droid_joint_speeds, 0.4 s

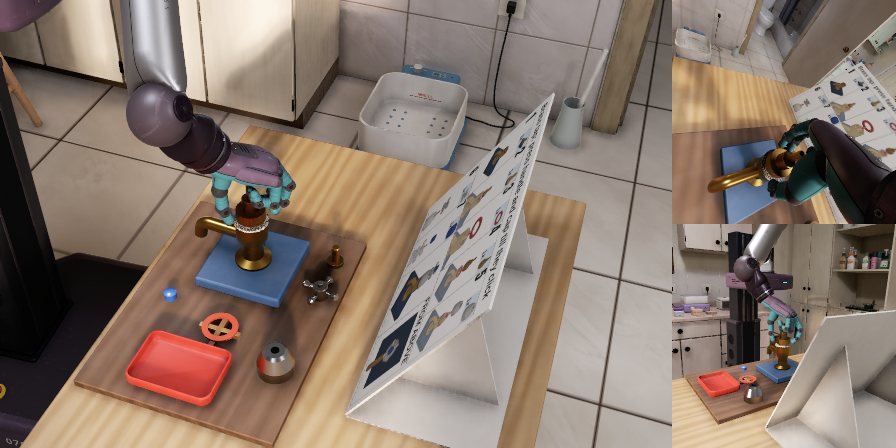R joints 18 66 -33 81 -98 -65 49, 539 -243 129, 0 0 -100, 74 67 0, 49, tips 15 14 124, 24 79 125, 6 79 125, -10 40 66, -21 39 60. Torso joints 863. Camera 860 -1102 946, -17 72 -68, 97 24 2

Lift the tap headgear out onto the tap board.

[-0.37, -0.27, 0.10, 0.67, 1.39, 1.24, 0.53, 0.48, 0.000, 0.000, 0.000, 0.000, 0.000, 0.000, 0.000, 0.000, 0.000, 0.000, 0.000, 0.000, 0.000, 0.000, 0.000, 0.000]
